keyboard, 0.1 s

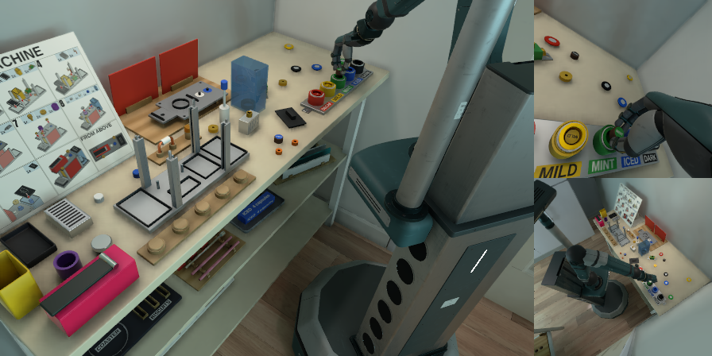R 271 562 1172, 0 100 0, -35 0 94, 18, tips 15 30 124, 23 63 125, 7 63 126. Base. Camera 1471, 4 66 75, 100 -7 0

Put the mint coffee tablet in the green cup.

> f3 x15
